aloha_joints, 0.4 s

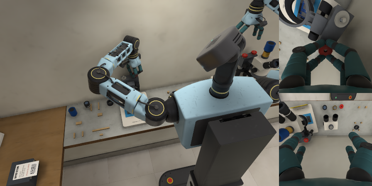R joints 147 61 -110 100 123 -115 -48, 381 -304 1291, 0 0 -100, 0 100 0, 101, tips 18 -59 131, 19 59 131, -19 59 131, -19 -59 131. L joints 110 52 -107 95 100 -86 -111, 511 256 1074, 5 0 -100, 89 46 4, 0, tips 19 8 130, 19 -8 130, -19 -6 130, -19 8 130. Torso joints 756. Base. Camera -395 339 1875, 68 -7 -73, -19 -98 -8
[1.915, 0.913, -1.862, 1.665, 1.745, -1.495, -1.941, 0.00, 0.019, 0.008, 0.130, 0.019, -0.008, 0.130, -0.019, -0.006, 0.130, -0.019, 0.008, 0.130, 2.572, 1.072, -1.923, 1.753, 2.142, -2.012, -0.844, 0.91, 0.018, -0.059, 0.131, 0.019, 0.059, 0.131, -0.019, 0.059, 0.131, -0.019, -0.059, 0.131, 0.756, 0.000, 0.000, 0.000]

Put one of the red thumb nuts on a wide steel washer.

[1.892, 0.918, -1.830, 1.669, 1.726, -1.510, -2.371, 0.17, 0.018, 0.018, 0.131, 0.019, -0.018, 0.131, -0.019, -0.018, 0.131, -0.019, 0.018, 0.131, 2.572, 1.072, -1.923, 1.754, 2.142, -2.012, -0.843, 0.91, 0.018, -0.060, 0.131, 0.019, 0.058, 0.131, -0.019, 0.059, 0.131, -0.019, -0.059, 0.132, 0.756, 0.000, 0.000, 0.000]
